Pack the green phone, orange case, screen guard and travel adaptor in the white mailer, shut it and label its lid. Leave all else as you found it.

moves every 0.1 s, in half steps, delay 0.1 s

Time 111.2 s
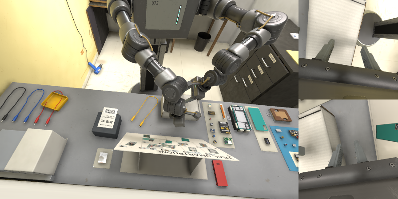C556 R558663325543590509491514401030e493584371 L564655361467593519509483598067e630566388

R498452500 L498490500
R500474500
hold
hold
hold
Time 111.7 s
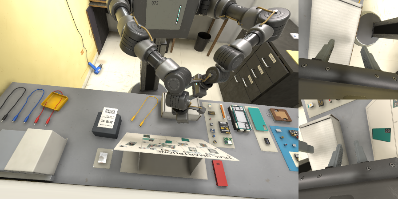C556 R558654324543590509491514401030e492579371 L563652361467593519509483598067e630565388

hold
hold
R498496500 L500496500
R500484500e500484500 L500484500e500478500
R500466500e500466500 L500466500e500460500
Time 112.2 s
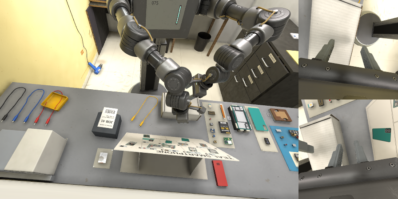C556 R558653324543590509491514401030e492578371 L564651361467592519509483598067e630564388

R500452502e500454500 L500450502e500452500
R498444502e498448500 L500444504e502450502
R500448500e500452500 L500450502e500452502
R500460500e500460500 L500460500e500460500
R500464500e500462500 L500462500e500462500
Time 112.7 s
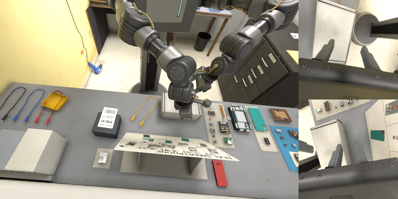C556 R558640325543590509491514401030e492566371 L564638361467593519509483598067e630551388

R500462498e500460500 L500460498e500460500
R500468500e502466500 L498468500e498466498
Re502482500 Le498482498
hold
hold
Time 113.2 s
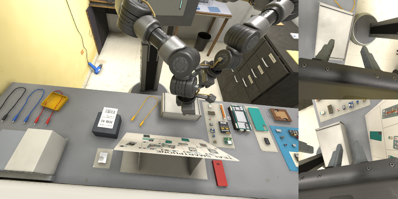C556 R558634325543590509491514401030e492559371 L563632361467593519509483598067e630545388

hold
hold
R494500504500508498500 L522506496498500500467
R488502506502516496500 L544514492494500500500
R482504506504526492500 L568522485490498500500
